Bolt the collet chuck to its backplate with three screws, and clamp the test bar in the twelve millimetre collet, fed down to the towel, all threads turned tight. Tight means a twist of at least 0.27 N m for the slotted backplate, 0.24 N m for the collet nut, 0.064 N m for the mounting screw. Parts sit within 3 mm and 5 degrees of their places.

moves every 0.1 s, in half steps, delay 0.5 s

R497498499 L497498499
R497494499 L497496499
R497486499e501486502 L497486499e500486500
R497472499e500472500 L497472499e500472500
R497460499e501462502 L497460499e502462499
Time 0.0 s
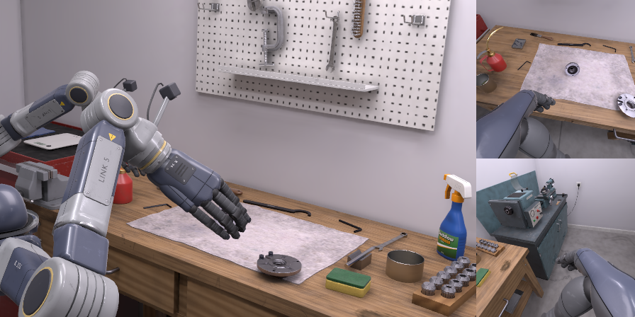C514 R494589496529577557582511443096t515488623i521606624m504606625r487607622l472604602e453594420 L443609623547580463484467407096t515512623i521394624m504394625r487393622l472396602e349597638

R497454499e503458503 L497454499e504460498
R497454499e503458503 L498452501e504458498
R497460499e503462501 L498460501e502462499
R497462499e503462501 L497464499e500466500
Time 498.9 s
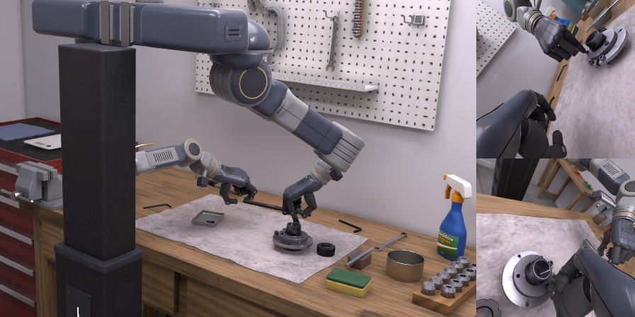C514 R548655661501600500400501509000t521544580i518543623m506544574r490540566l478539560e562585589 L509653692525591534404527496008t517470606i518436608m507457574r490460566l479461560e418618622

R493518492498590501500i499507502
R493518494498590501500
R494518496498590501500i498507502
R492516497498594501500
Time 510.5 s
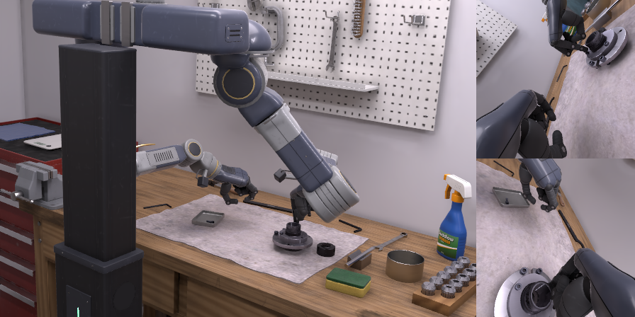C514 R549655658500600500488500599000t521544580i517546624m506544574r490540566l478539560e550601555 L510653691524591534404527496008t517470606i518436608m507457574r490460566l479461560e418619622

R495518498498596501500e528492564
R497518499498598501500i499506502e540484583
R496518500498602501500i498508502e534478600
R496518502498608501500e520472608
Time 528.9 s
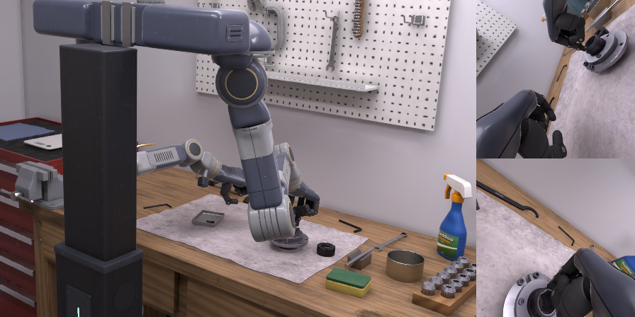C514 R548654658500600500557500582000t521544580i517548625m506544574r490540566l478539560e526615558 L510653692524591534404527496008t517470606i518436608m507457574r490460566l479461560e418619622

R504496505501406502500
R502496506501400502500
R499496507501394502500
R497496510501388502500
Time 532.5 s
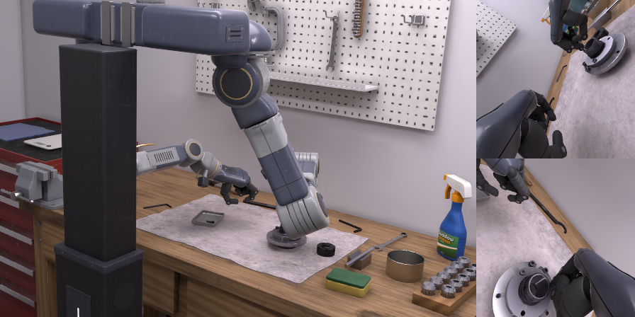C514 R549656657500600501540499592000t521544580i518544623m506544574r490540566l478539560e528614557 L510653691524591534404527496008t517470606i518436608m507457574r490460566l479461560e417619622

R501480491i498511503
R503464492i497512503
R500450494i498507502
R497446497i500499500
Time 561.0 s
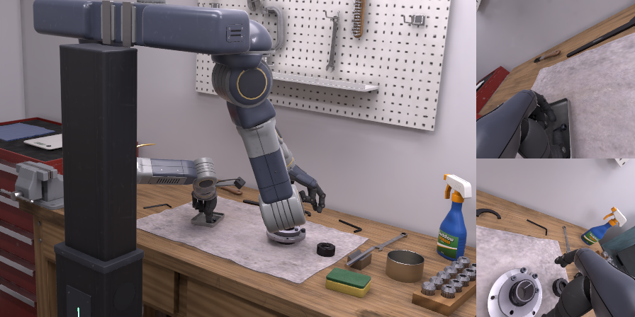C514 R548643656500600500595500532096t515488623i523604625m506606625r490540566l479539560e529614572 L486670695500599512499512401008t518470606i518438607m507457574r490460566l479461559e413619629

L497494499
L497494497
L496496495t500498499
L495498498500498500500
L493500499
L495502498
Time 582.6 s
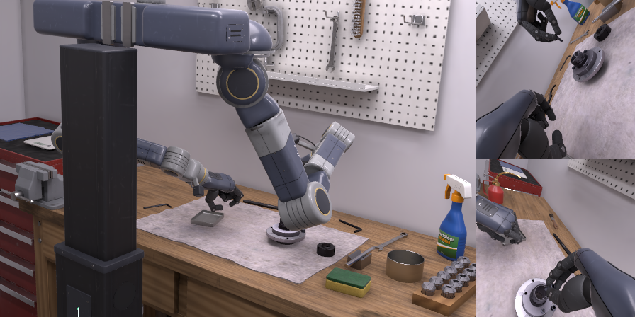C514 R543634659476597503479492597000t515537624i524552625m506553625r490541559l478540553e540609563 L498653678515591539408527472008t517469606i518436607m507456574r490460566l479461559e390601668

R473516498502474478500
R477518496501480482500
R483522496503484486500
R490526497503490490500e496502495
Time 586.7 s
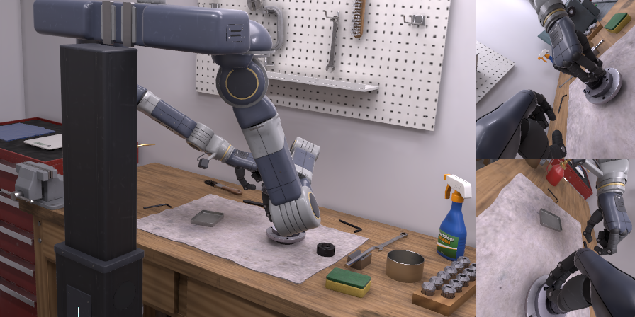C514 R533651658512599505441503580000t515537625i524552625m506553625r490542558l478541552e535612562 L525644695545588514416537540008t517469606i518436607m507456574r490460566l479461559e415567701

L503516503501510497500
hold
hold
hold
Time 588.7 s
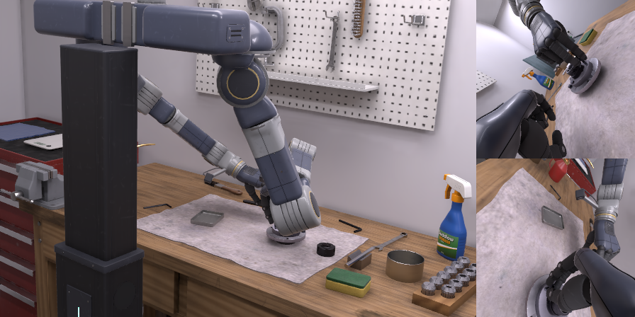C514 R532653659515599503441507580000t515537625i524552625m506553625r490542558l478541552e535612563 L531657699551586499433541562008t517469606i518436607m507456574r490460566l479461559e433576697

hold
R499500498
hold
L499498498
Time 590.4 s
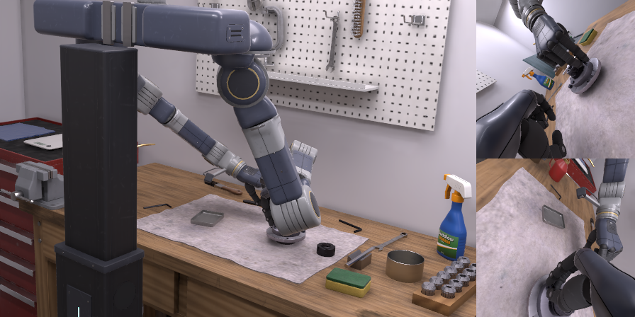C514 R533654659514599503441506580001t514536625i524553626m506553626r490542558l478541552e535612563 L531657699551586499433541562008t517469606i518436607m507456574r490460566l479461559e433576697

Rr500499506
Rl500500503
Rr500501503
Rr500500502l500500502
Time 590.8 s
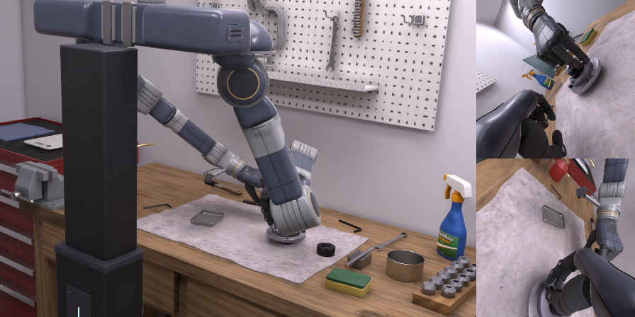C514 R533655659514599503441506580010t515532625i524557625m506558625r490542558l478541553e535612563 L531657699551586499433541562008t517469606i518436607m507456574r490460566l479461559e433576697

Rr500500502l501500501
Rl501500501
hold
Rl500499501
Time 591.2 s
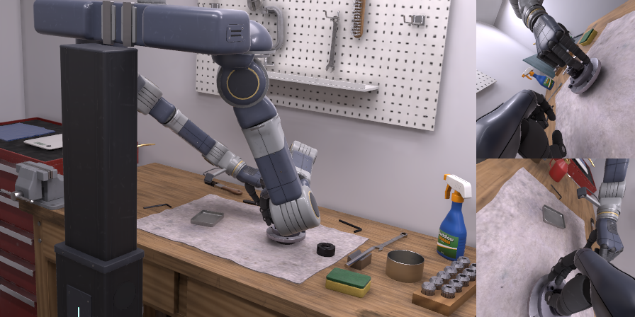C514 R533655659514599503441506580017t515531625i524562625m506563625r490540564l478540557e535612563 L531657699551586499433541562008t517469606i518436607m507456574r490460566l479461559e433576697

R499498498
R499488498
R497478499
R497464499
R499456498
R499460498
R499470498
R499482498
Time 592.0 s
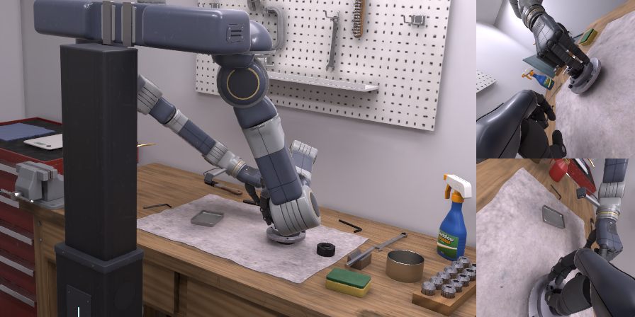C514 R533654659514599503441506580017t515531625i524562625m506563625r490540566l478539559e535612563 L531657699551586499433541562008t517469606i518436607m507456574r490460566l479461559e433576697

hold
hold
hold
Rt504502500i500505501m500501500
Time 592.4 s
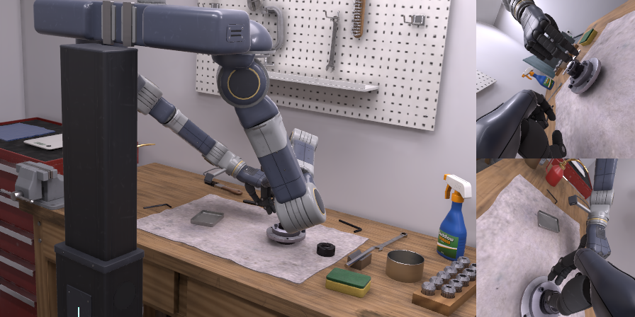C514 R533645659514599503441506580017t515531625i524562625m506563625r490540566l478539559e538611564 L531657699551586499433541562008t517469606i518436607m507456574r490460566l479461559e433576697

Rt527512497i502526501m501512504r500499505l501500501
Rt545531484i503552492m501543504r498509534l500501516
Rt544547468i502565477m499571490r494551553l492523541
Rt519554458i500548475m498566478r492595530l482564536
Rt496544463i499523484m497543475r494587499l481575510
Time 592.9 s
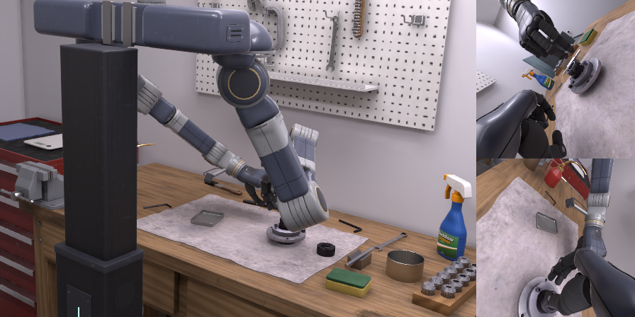C514 R533643659514599503441506580017t516531625i524564626m506563625r490540566l478539559e539610564 L531657699551586499433541562008t517469606i518436607m507456574r490460566l479461559e433576697

Rt489524479i500509491m499518485r499547482l488557484
Rt493507495i499501500m499504496l498520488
Rt498493507i493478517m499479513r501493504l500506494
Rt494478513i490446528m499432518r503455516l502485509
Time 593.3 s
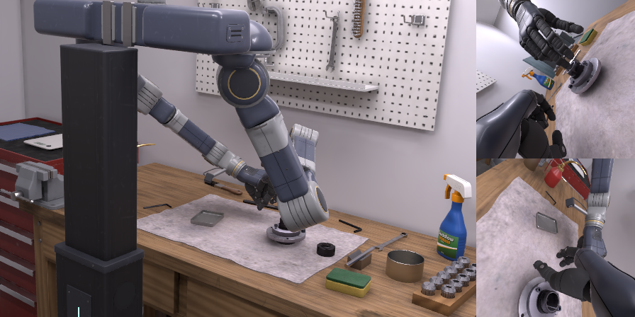C514 R533643659514599503441506580040t567569602i527625613m506623625r485569617l476550593e539610564 L531657699551586499433541562008t517469606i518436607m507456574r490460566l479461559e433576697

Rt483465512i493421520m501404485r506414496l510443511
Rt471457501i498436506m503424457r506418458l516424483
Rt472465493i500466498m502466458r504454447l514443463
Rt481477495i500491498l510480462
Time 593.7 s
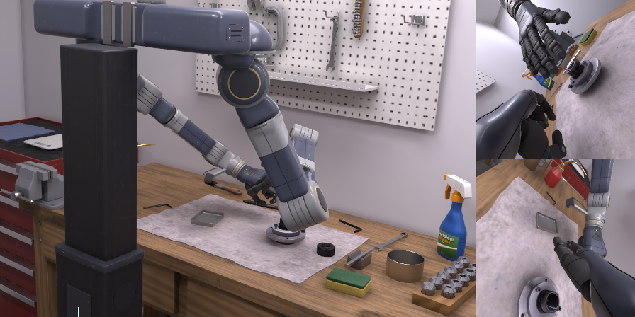C514 R533643659514599503441506580024t559600577i524634607m504644611r483636606l460618589e539610564 L531657699551586499433541562008t517469606i518436607m507456574r490460566l479461559e433576697

Ri500496499m500498493
Rt496498498m500499495
R499502498498476501500t498499497i501496499
R503506497497436503500m500500498
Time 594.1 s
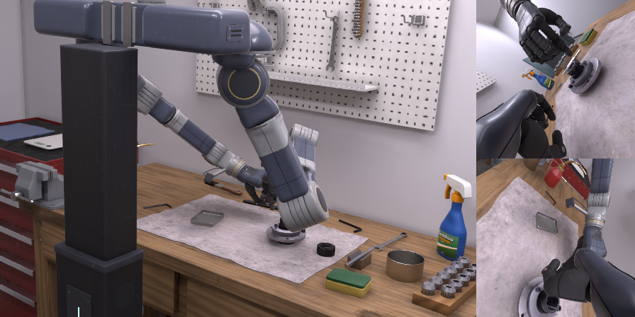C514 R533643659514599503441506580000t536560587i517557627m505547589r489543586l471546587e539610564 L531657699551586499433541562008t517469606i518436607m507456574r490460566l479461559e433576697

R507508497496410506500
R507508501495400509500
R504510505495398509500
R502514506496400506500e532436606
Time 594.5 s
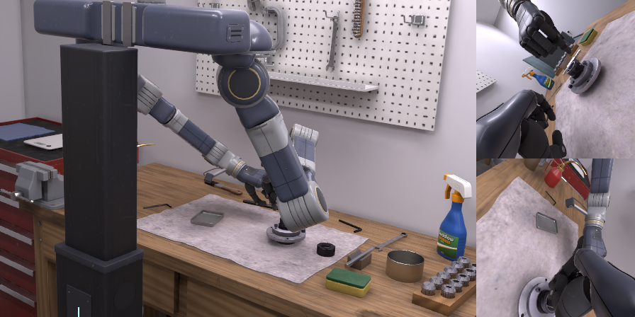C514 R532643659514599503439506579000t522545582i517550625m506543576r490540566l478539560e539610564 L531657699551586499433541562008t517469606i518436607m507456574r490460566l479461559e433576697

R500516504494400502500e513438611
R496516502494400500500e491444616
R494518500493400499500e472452611
R494520500493400499500e457458602
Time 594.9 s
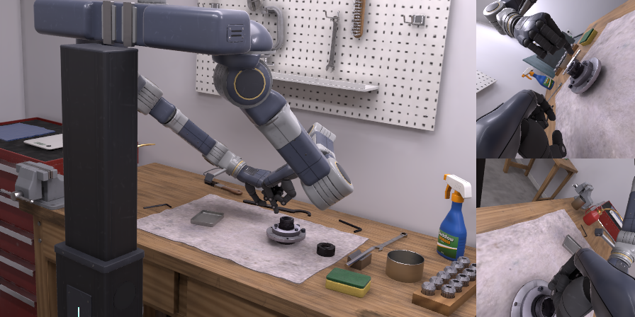C514 R534646660505600506401504512000t521544580i518548625m506543574r490540566l478539560e555597581 L532657699551586499433541562008t517469606i518436607m507456574r490460566l479461559e433576697

R496516500495422498500
R497506499497464499500
hold
hold
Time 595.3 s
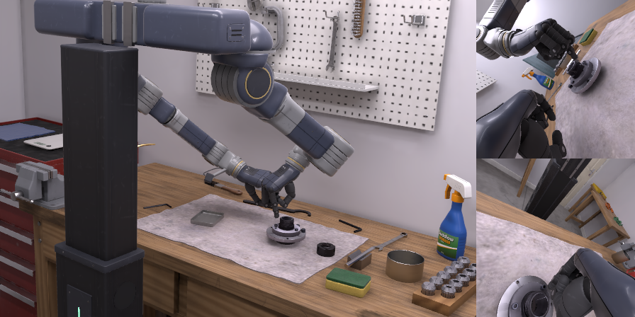C514 R534650660500600504415502448000t521544580i518548625m506543574r490540566l478539560e556587599 L531657699551586499433541562008t517469606i518436607m507456574r490460566l479461559e433575697

hold
hold
hold
Re503488507
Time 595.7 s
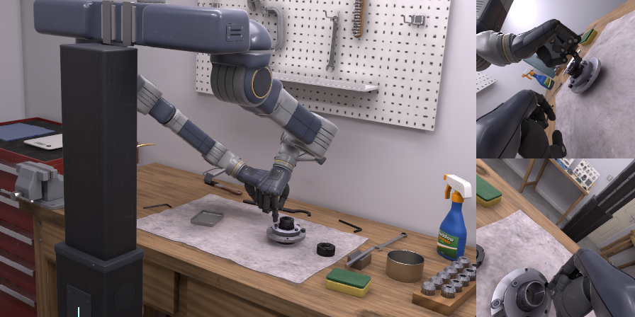C514 R533652661500600500446500416000t521544580i518548625m506543574r490540566l478539560e549581613 L531657699551586499433541562008t517469606i518436607m507456574r490460566l479461559e433575697

Re506480510
R501500497
R502506499500498500500e496486512
R503510501e492488516
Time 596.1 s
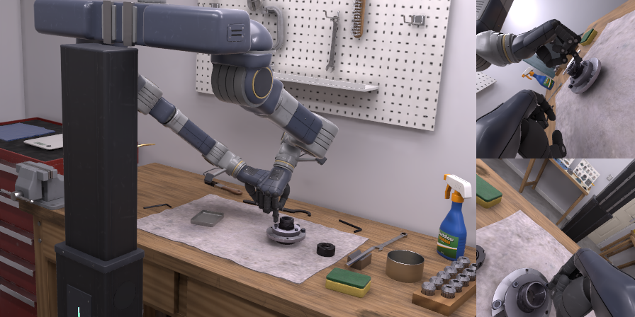C514 R533652661500600500446500416000t521544580i518548625m506543574r490540566l478539560e549581613 L531657699551586499433541562008t517469606i518436607m507456574r490460566l479461559e433575697

R502508499501500497500
R499508498
R500512494
R503516490500512500500i499500500
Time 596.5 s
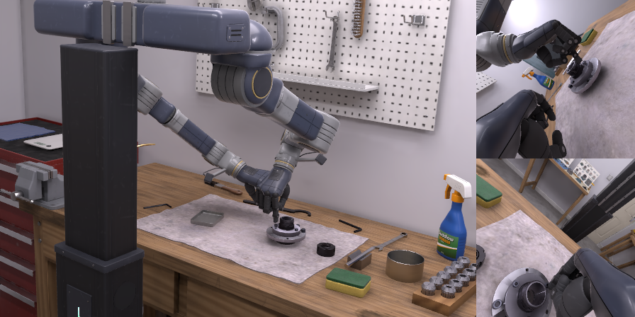C514 R533653661500600500446500416000t521544580i518548625m506543574r490540566l478539560e550579614 L531657699551586499433541562008t517469606i518436607m507456574r490460566l479461559e433575697

R506516489500554500500
R509516490500594500500i499503501
R510516492500612500500i499504501
R509516490500618500500i499505502e531552386
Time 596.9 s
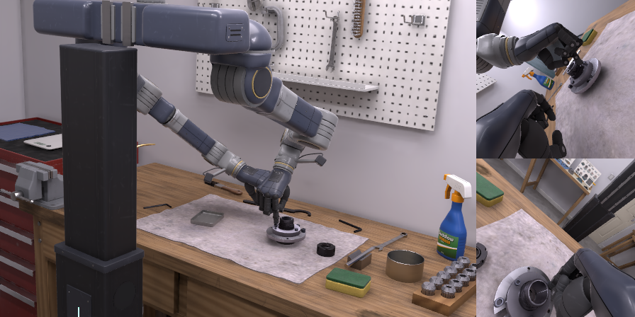C514 R533654661501600500446500416000t521544580i518547624m506543574r490540566l478539560e549578615 L531657699551586499433541562008t517469606i518436607m507456574r490460566l479461559e433575697

R508516488500618500500i499504501e517554377
R504516490499618498500e496558374
R503516490499618498500i499505502e476560378
R502516488499616498500
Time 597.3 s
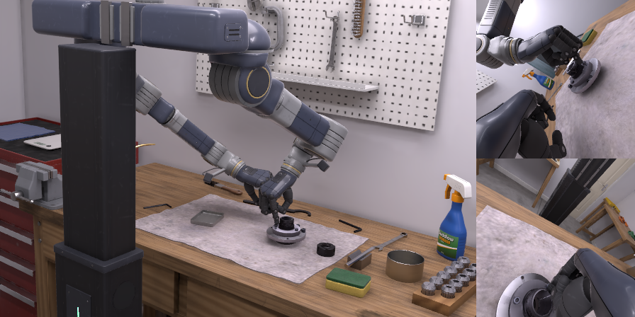C514 R533654660500600500413500450000t521544580i518544623m506543574r490540566l478539560e554582607 L531657699552586499433541562008t517469606i518436607m507456574r490460566l479461559e434576696

R502516488498614501500
R498518490498610501500i499505502
R497518493498604501500i499505502
R497518493498600501500
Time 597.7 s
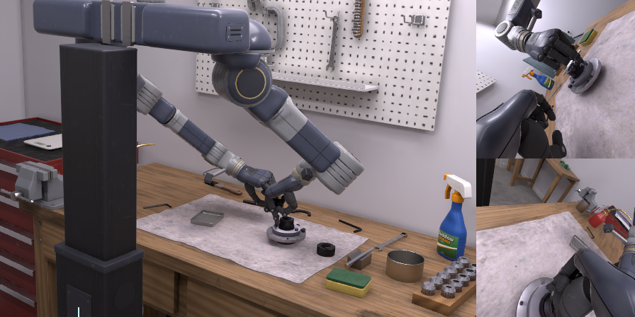C514 R534654660501600500407501536000t521544580i518545624m506543574r490540566l478539560e559592581 L531657699551586499433541562008t517469606i518436607m507456574r490460566l479461559e434576696

R496518495497598499500
R496518495496598500500i499506502
R497516497496594502500
R499514498498588501500
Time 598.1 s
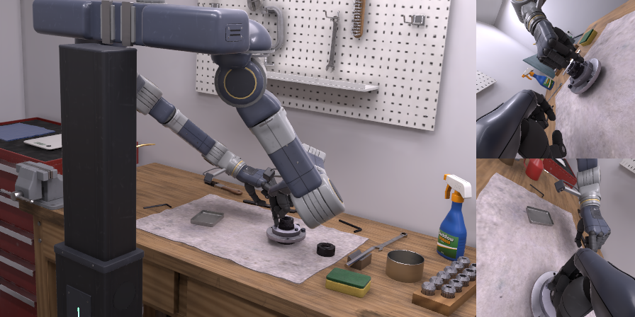C514 R534654659500600500465500594000t521544580i517547624m506543574r490540566l478539560e546605559 L531657699551586499433541562008t517469606i518436607m507456574r490460566l479461559e434576696

R498514496498582501500
R496516495496584502500i498508502
R496518495496598502500e352464597
R495518498496612500500i498509503e381448615
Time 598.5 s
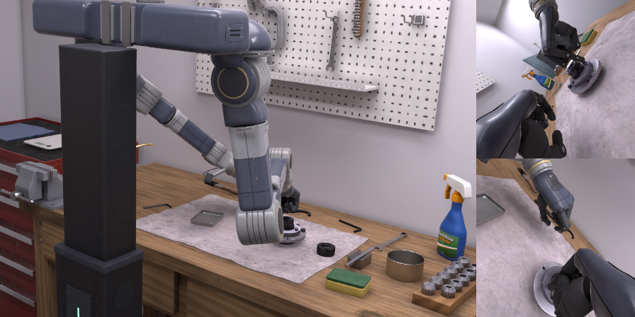C514 R534654658499600501545500589000t521544580i517546624m506543574r490540566l478539560e509618559 L531657699551586499433541562008t517469606i518436607m507456574r490460566l479461559e434576696

R496516500496616500500e419438626
R500510500498602501500
R499496498500558500500
R500488496500504500500i499506502
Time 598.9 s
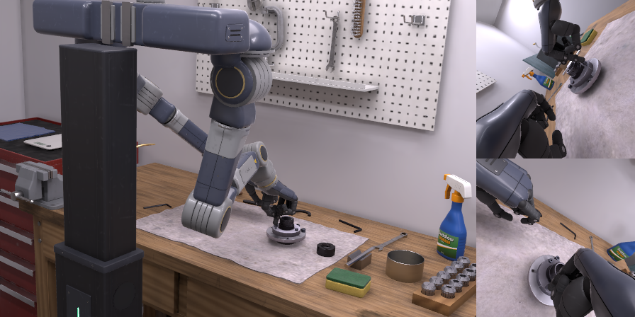C514 R533654658499600501586501551000t521544580i518546624m506543574r490540566l478539560e488617569 L531657699551586499433541562008t517469606i518436607m507456574r490460566l479461559e434576696

R503490490500446500500i499506501
R502494488500404500500i499500500e540554397
R503496490500388500500i501495499e578562384
R506498493500386500500i501496499e608552394
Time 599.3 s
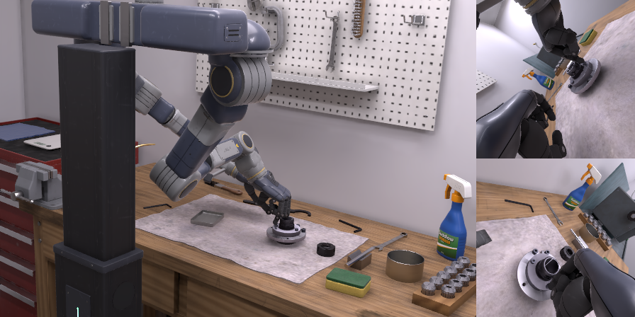C514 R533654659499600501597501477000t521544580i517549625m506543574r490540566l478539560e469605594 L531657699551586499433541562008t517469606i518436607m507456574r490460566l479461559e434576696

R507500495503392501500e612536414
R506498498501398502500i500498499e601520440
R504496500501400502500
R504498498503400501500e629498467
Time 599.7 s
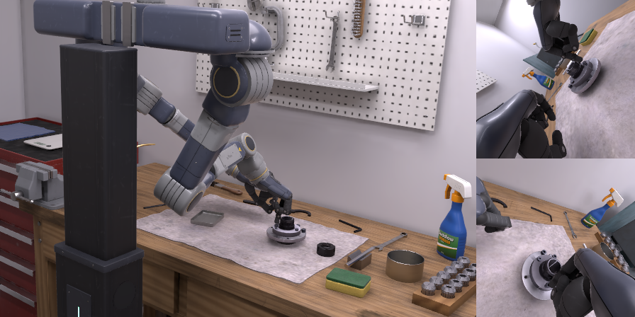C514 R533653658499600500597501525000t521544580i516552626m506543574r490540566l478539560e472610583 L531657699551586499433541562008t517469606i518436607m507456574r490460566l479461559e433575697

R503500497501400502500i500499500
R501500497501400502500i500498500
R506500498499398503500i500500501
R506502498499392503500
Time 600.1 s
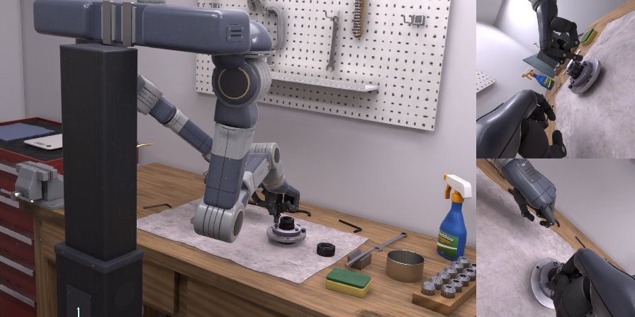C514 R534652658500600499548501588000t521544580i517548624m506543574r490540566l478539560e495619564 L532657699551586499433541562008t517469606i518436607m507456574r490460566l479461559e434576697

R504500500499388503500
R502498504500386504500
R500498504500386504500
R498498505501386502500
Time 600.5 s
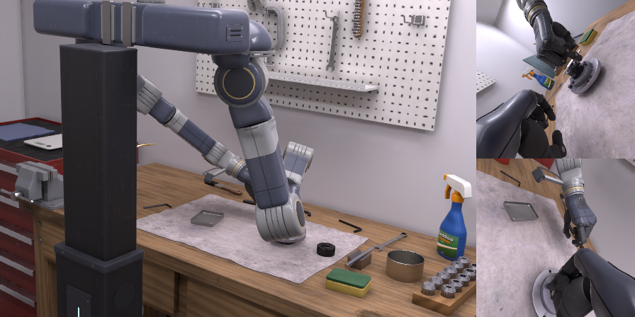C514 R534652658501600499473501596000t521544580i517547624m506543574r490540566l478539560e527615559 L531657699551586499433541562008t517469606i518436607m507456574r490460566l479461559e433575697

R495498504501386502500
R494498502500384500500
R493498503500384500500e474442616
R492498501500386500500e464448603
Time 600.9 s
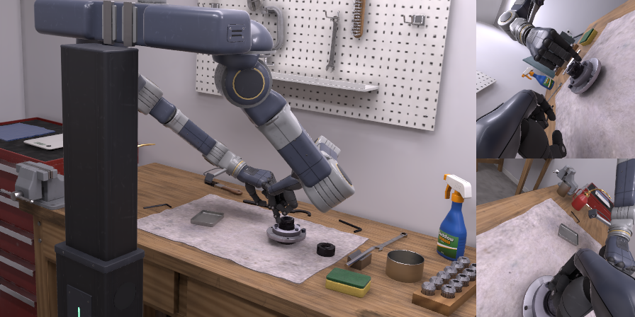C514 R535652659501600499409501542000t521544580i517547624m506543574r490540566l478539560e553600573 L532657699551586499433541562008t517469606i518436607m507456574r490460566l479461559e433575697

R494498500500404500500
R496500500500448500500
R498500496
hold
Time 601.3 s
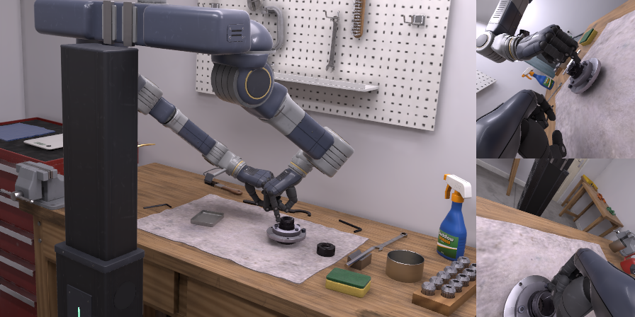C514 R535652660501600500410501457000t521544580i517547624m506543574r490540566l478539560e555588598 L531657699551586499433541562008t517469606i518436607m507456574r490460566l479461559e433575697

hold
hold
hold
hold
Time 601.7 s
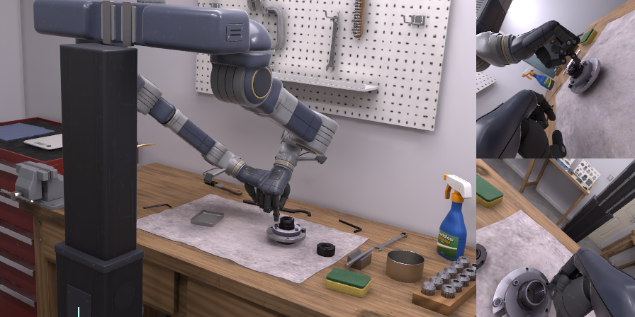C514 R533652661500600500447500415000t521544580i517547624m506543574r490540566l478539560e549580614 L531657699551586499433541562008t517469606i518436607m507456574r490460566l479461559e433575697

Re490510502
Re487516499
R498502496
R499508498
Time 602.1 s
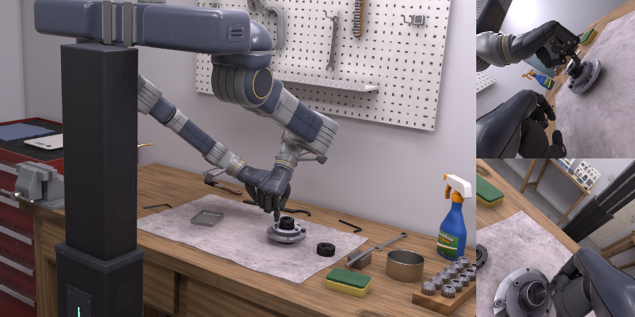C514 R534652661500600500446500416000t521544580i517547624m506543574r490540566l478539560e549580614 L531657699551586499433541562008t517469606i518436607m507456574r490460566l479461559e433575697

R499514498
R499512498
R500508496
R501514493
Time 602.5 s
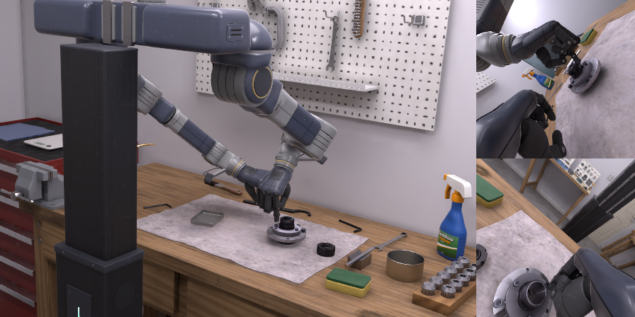C514 R533652661500600500446500416000t521544580i517547624m506543574r490540566l478539560e548582613 L531657699551586499433541562008t517469606i518436607m507456574r490460566l479461559e433575697

R503516492500522500500
R507516491500568500500
R509516490500604500500e533540422
R511516489500616500500e529550402
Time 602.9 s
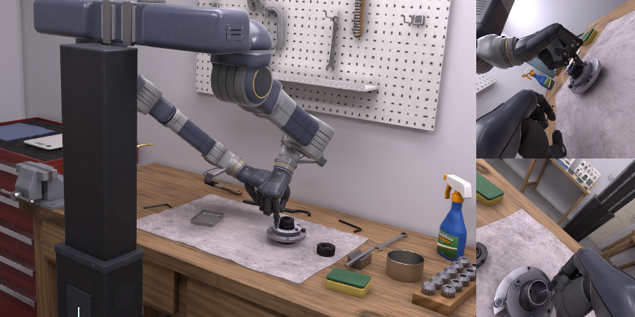C514 R533654661500600500446500416000t521544580i518546624m506543574r490540566l478539560e547583614 L531657699551586499433541562008t517469606i518436607m507456574r490460566l479461559e433575697

R508516488500616500500e507566389
R506516489499616498500i499504502
R504516490497618499500i499505502
R502516488498618501500i499507502
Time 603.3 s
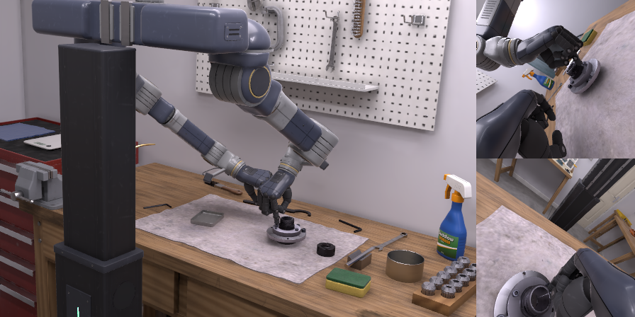C514 R534654660500600500415500447000t521544580i518544623m506543574r490540566l478539560e551587604 L531657699552586499433541562008t517469606i518436607m507456574r490460566l479461559e434576696

R500516489500616500500
R498518490498616501500
R498518490498616501500i499507503
R497516493497616499500i498508503
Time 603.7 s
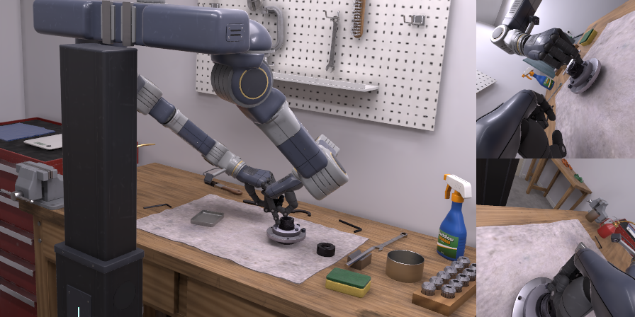C514 R534654660501600500402500521000t521544580i518545624m506543574r490540566l478539560e552598586 L531657699551586499433541562008t517469606i518436607m507456574r490460566l479461559e434576696

R496516495497612499500i499506502
R496516495498604501500i499506502
R496516495498594501500e425500502
R496516495498578501500i499505502e461498505
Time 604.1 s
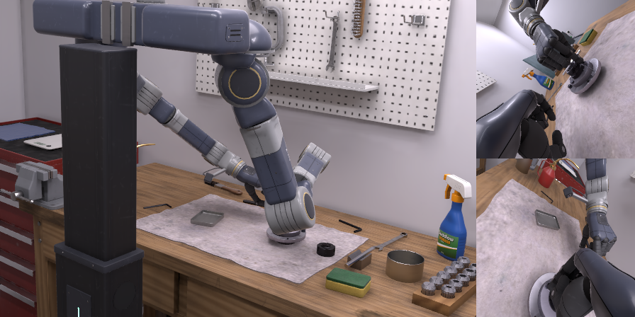C514 R535654659499600501454499589000t521544580i518546624m506543574r490540566l478539560e533613565 L531657699551586499433541562008t517469606i518436607m507456574r490460566l479461559e434576696

R496518495498564501500i499507502e454496519
R497516497498556501500e423490538
R497516497496554502500e413482551
R495518498496570502500i499508502e406470566
